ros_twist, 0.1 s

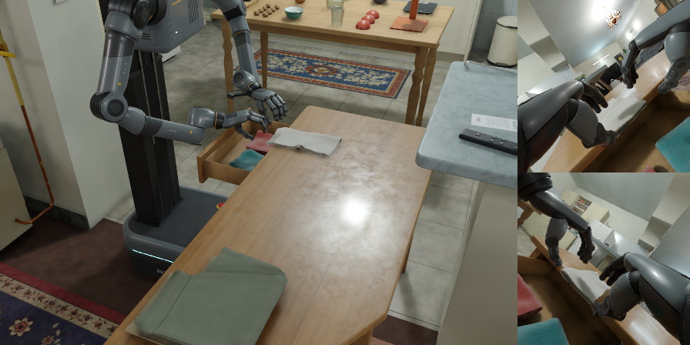R 384 -13 766, 61 27 -75, 67 33 66, 46, tips 16 16 123, 26 78 125, 6 78 124, -15 78 121. L 406 97 767, 55 -30 -78, -70 36 -62, 48, tips 17 -14 124, 26 -79 125, 6 -78 125, -15 -79 121. Base. Camera 982 -1447 1657, -31 76 -57, 93 37 -1

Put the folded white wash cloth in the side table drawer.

right_twist: {linear: {x: -0.003, y: 0.045, z: -0.053}, angular: {x: 0.10, y: -0.07, z: 0.03}}
right_gripper: {position: 0.046}
right_thumb: {thumb_x: 0.000, thumb_y: 0.000, thumb_z: 0.000}
right_index: {index_x: 0.000, index_y: 0.000, index_z: 0.000}
right_middle: {middle_x: 0.000, middle_y: 0.000, middle_z: 0.000}
right_ring: {ring_x: 0.000, ring_y: 0.000, ring_z: 0.000}
left_twist: {linear: {x: -0.049, y: 0.011, z: -0.055}, angular: {x: -0.14, y: -0.26, z: -0.20}}
left_gripper: {position: 0.044}
left_thumb: {thumb_x: 0.000, thumb_y: 0.000, thumb_z: 0.000}
left_index: {index_x: -0.002, index_y: 0.010, index_z: -0.005}
left_middle: {middle_x: 0.000, middle_y: 0.000, middle_z: 0.000}
left_ring: {ring_x: 0.000, ring_y: 0.000, ring_z: 0.000}
cmd_vel: {linear: {x: 0.000, y: 0.000}, angular: {z: 0.00}}
